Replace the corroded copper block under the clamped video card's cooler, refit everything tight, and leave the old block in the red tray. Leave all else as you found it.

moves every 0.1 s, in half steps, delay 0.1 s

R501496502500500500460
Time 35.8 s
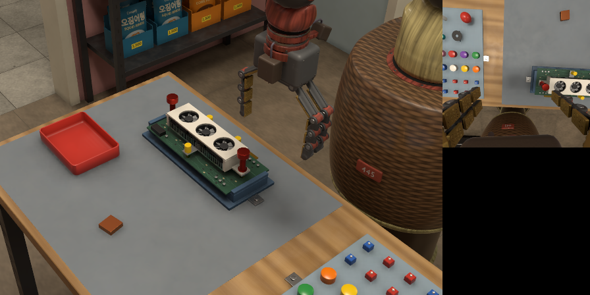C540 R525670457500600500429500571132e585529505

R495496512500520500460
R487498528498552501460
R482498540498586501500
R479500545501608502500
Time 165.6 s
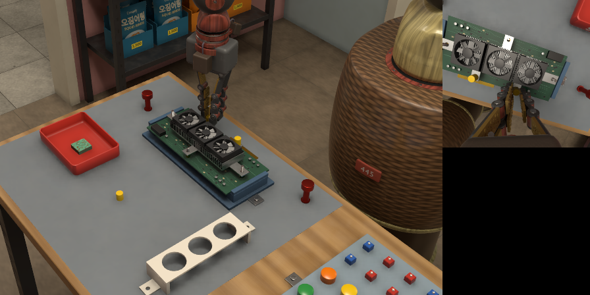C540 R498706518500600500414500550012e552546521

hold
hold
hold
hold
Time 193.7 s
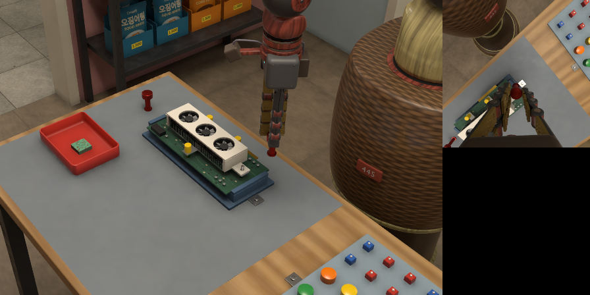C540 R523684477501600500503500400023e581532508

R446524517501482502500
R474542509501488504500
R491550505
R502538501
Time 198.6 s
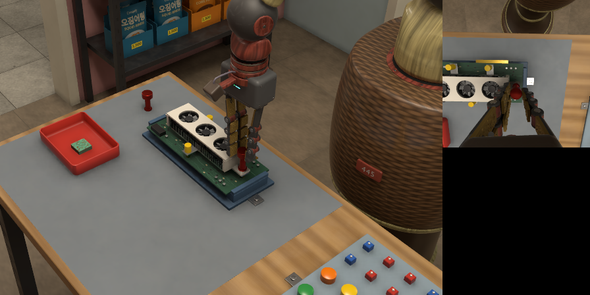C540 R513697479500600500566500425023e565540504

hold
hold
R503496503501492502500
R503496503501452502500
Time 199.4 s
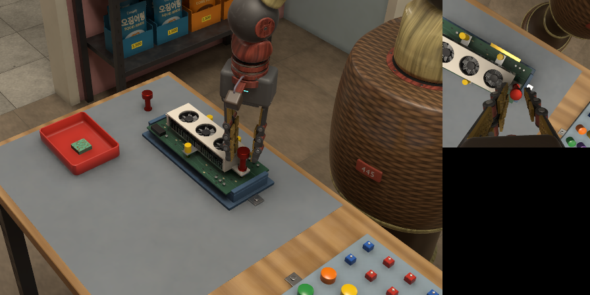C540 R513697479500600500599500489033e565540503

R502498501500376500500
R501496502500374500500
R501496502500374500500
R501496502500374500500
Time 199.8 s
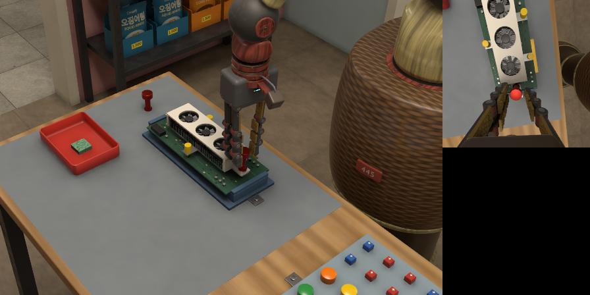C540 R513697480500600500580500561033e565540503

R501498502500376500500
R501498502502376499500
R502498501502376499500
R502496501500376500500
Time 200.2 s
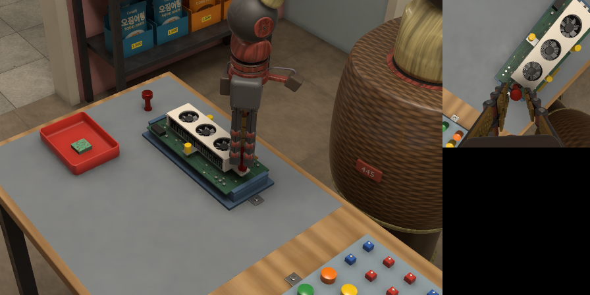C540 R513697480500600500506500600033e565540504

R502496501500374500500
R501496502500374500500
R502498499500374500500
R500498500500376500500
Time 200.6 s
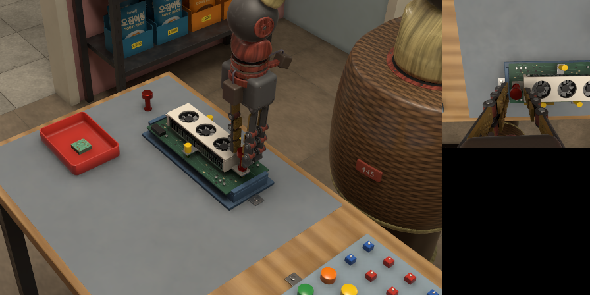C540 R513697480500600500420500560033e565540503

R502498501500376500500
R502496501500376500500
R502496501500382500480
R501496502501422502500
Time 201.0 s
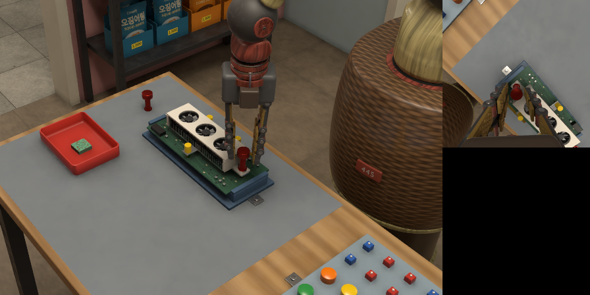C540 R513697480501600500402501480033e565540503

R501498502
hold
hold
hold
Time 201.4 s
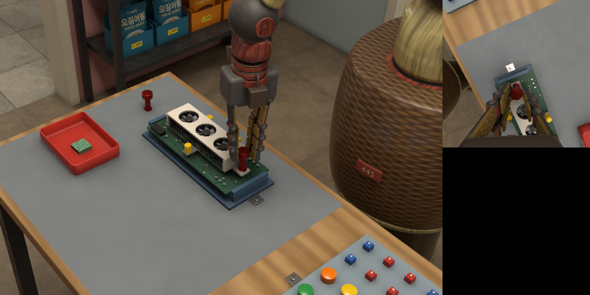C540 R513697480500600500406500467024e565540503

hold
hold
hold
hold
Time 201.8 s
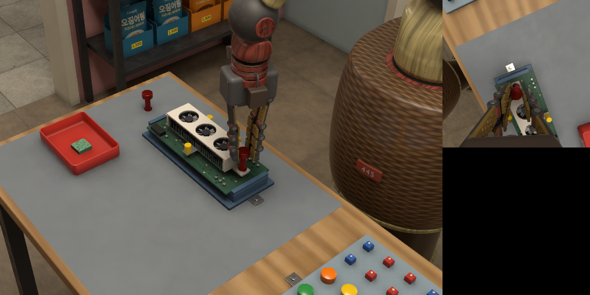C540 R513697480500600500406500467023e565540503

hold
hold
R504498499
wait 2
R504496499498548499500
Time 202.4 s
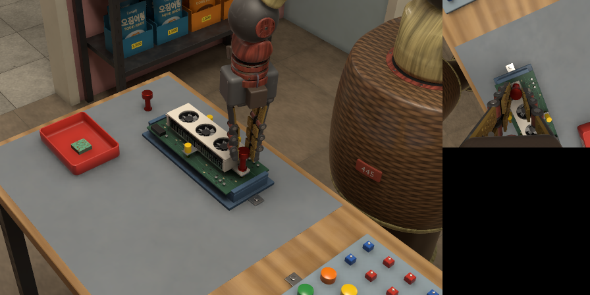C540 R513697480500600500406500467022e565540503

R504496499498596499500
R504496499498622501500
R504496499500626500500
R504496499498626501500
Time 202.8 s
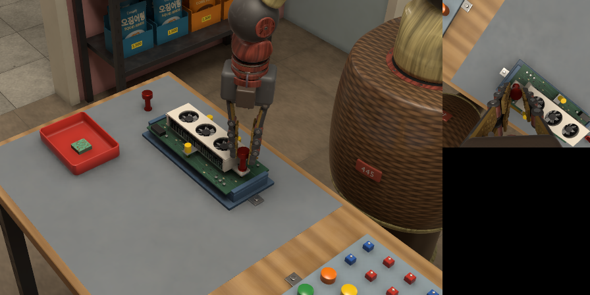C540 R513697480500600500408500538022e565540503

R502496499498626501500
R502496499498626501500
R502496499498626501500
R502496499498626501500
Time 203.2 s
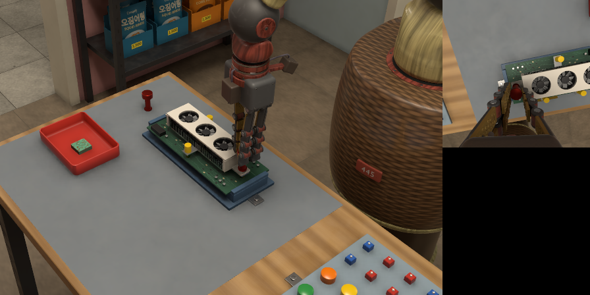C540 R513697480500600501470499595022e565540503

R502496499498626501500
R500494500498626501500
R501494502498626501500
R501494502498626501500
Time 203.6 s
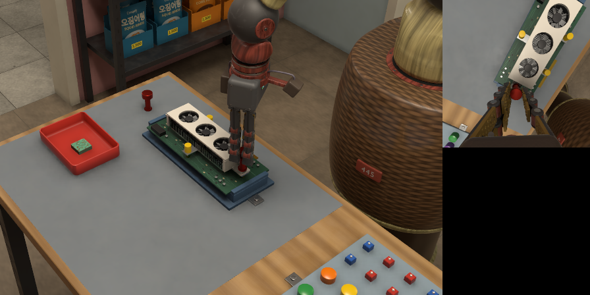C540 R513697480500600501553499585022e565540503

R501494502498624501500
R501494502499624502500
R502494501499626502500
R503494503501626502500
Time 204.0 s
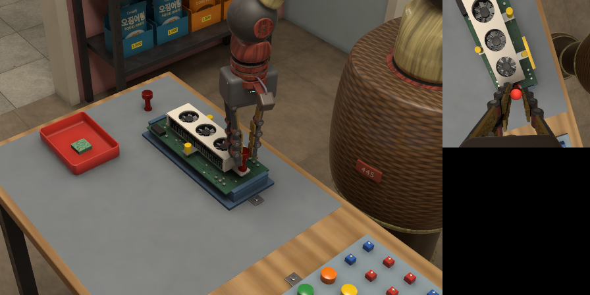C540 R513698479500600500599500514022e565540503

R503494503500624500500
R503494503500624500500
R503494503500618500511
R503494503500578500500
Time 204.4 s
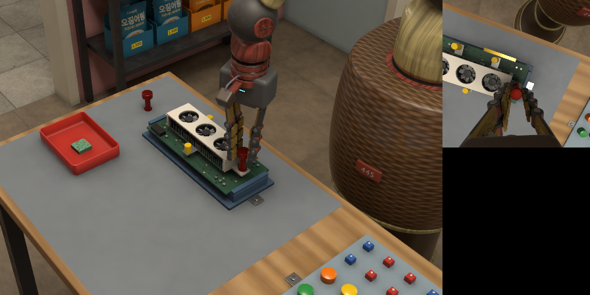C540 R513698479500600500582500442022e565540504

hold
hold
R505494503500500500500
R502496501
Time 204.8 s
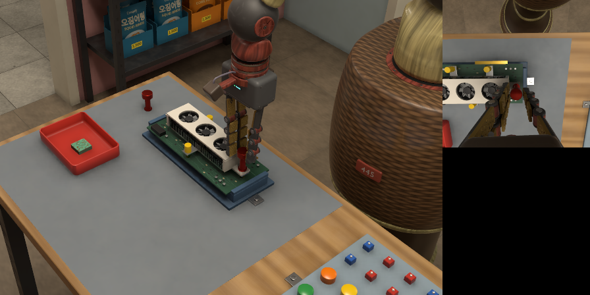C540 R513697480500600500566500425034e566540504

R502498499500492500500
R500498500500452500500
R502498501500406500500
R502496501500380500500
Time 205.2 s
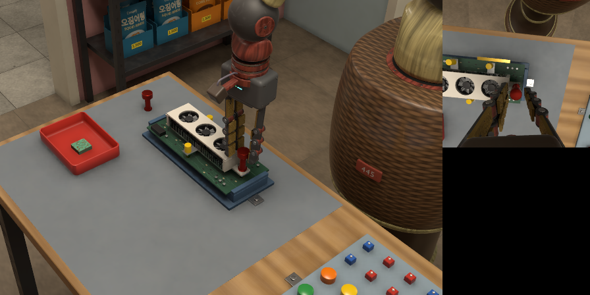C540 R513697480500600500580500440033e565540504

R502496501500376500500
R501496502500376500500
R501498502501374502500
R501498502501374502500
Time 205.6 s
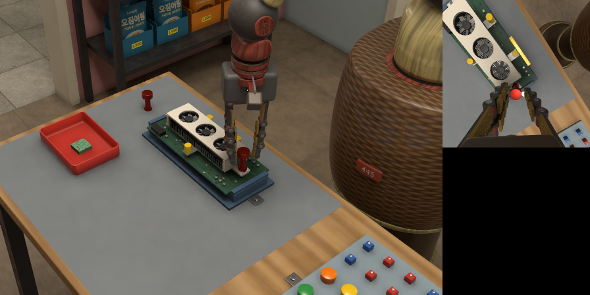C540 R513697480500600500595500532033e565540504

R502498501500374500500
R502496499502376499500
R502496499502376499500
R502498501500376500500
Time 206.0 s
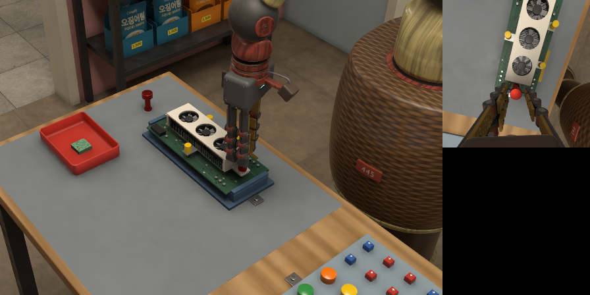C540 R513697480500600500537500593033e566540503

R502498501500374500500
R501498502500374500500
R501496502500376500500
R501496502500376500500
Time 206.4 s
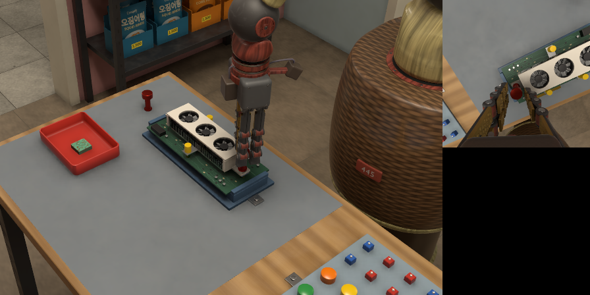C540 R513697480500600500453500588033e565540504

R502496501500376500500
R502498499500374500500
R502498501500374500500
R501498502501374502500
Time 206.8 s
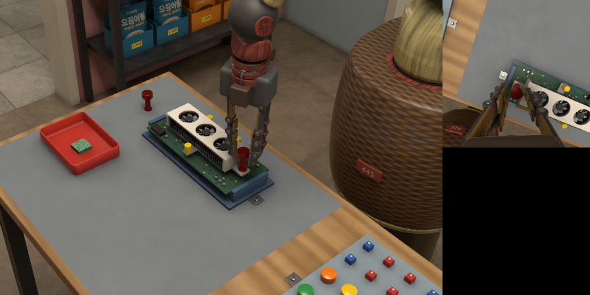C540 R513697480500600500402501521033e565540504

R501496502501384502479
R502496499500424500500
R502496499500468500500
hold
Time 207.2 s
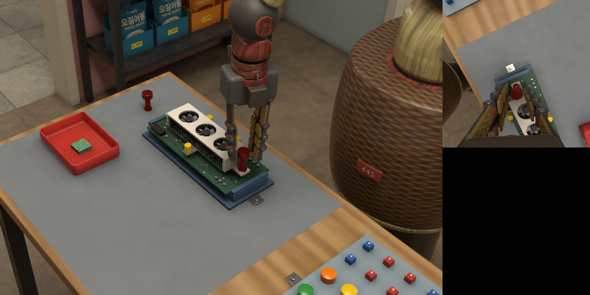C540 R513697480500600500406500466028e565540504

hold
hold
hold
hold
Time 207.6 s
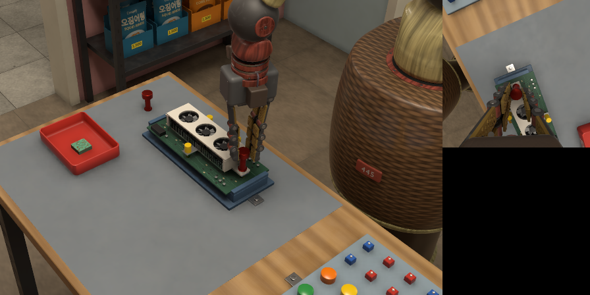C540 R513697479500600500406500466023e565540504

R503498503500508500500
R503498503500548500500
R502498501500594500500
R502498501500620500500
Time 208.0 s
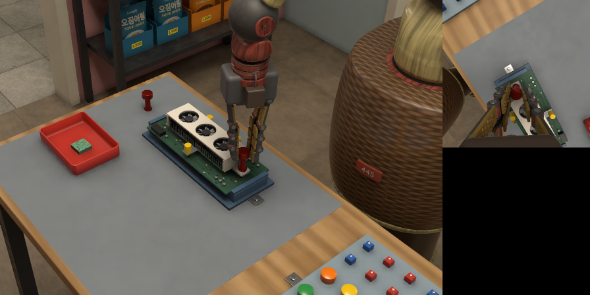C540 R513697479500600500400500496023e566540504

R503498503500624500500
R503498503498624501500
R503498503498626501500
R504498501500626500500
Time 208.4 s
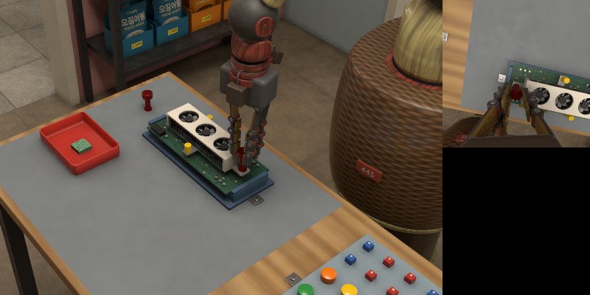C540 R513697480500600500425500566023e566540504

R504498501499626498500
R504498501499624498500
R504498501500624500500
R504498501500626500500
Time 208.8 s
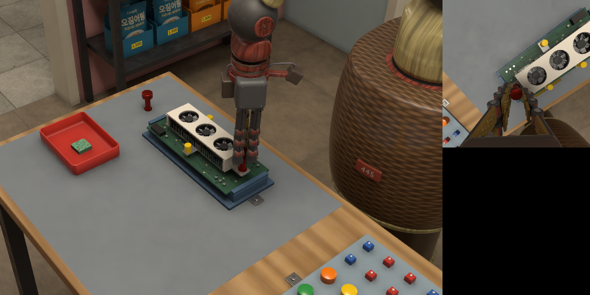C540 R513697480500600500512500599023e565540504

R504498501498626501500
R504498501498626501500
R504498501500624500500
R502498501500624500500
